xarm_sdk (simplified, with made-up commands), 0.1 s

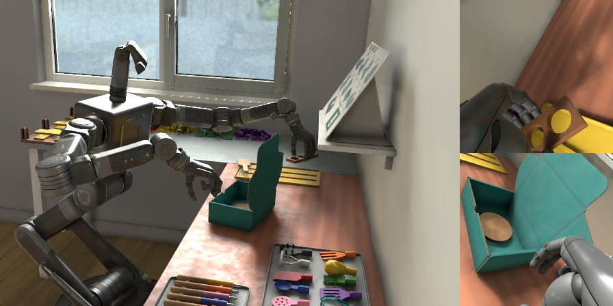R 514 -201 136, 12 13 -98, 70 70 17, 50, tips 15 14 124, 24 79 125, 6 79 125, -10 40 66, -22 39 60. L 656 424 109, 3 -1 -100, -90 42 -3, 42, tips 16 -18 124, 21 -75 125, 4 -75 125, -13 -75 121, -28 -71 109. Base. Camera 1130 -1482 731, -37 88 -30, 92 40 4
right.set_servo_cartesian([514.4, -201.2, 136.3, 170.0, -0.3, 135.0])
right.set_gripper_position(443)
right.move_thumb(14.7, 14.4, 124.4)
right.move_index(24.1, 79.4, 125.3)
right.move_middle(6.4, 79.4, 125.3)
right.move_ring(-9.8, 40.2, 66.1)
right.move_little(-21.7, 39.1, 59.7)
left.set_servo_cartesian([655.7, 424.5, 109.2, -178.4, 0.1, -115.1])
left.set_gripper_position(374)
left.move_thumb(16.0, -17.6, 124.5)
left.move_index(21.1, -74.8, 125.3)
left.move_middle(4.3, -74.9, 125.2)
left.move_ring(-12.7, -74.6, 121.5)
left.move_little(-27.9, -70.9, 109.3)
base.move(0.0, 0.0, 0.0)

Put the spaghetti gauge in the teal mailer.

right.set_servo_cartesian([514.3, -201.0, 136.2, 170.0, -0.3, 135.0])
right.set_gripper_position(440)
right.move_thumb(14.8, 14.7, 124.5)
right.move_index(24.1, 79.9, 125.1)
right.move_middle(7.0, 79.8, 125.4)
right.move_ring(-9.7, 40.3, 66.9)
right.move_little(-21.5, 39.1, 59.7)
left.set_servo_cartesian([626.5, 372.2, 108.9, -178.4, 0.1, -112.1])
left.set_gripper_position(242)
left.move_thumb(17.0, -46.1, 117.3)
left.move_index(20.7, -57.4, 121.4)
left.move_middle(3.8, -66.0, 123.1)
left.move_ring(-12.4, -70.1, 120.7)
left.move_little(-27.8, -70.7, 109.3)
base.move(0.0, -0.1, 0.0)
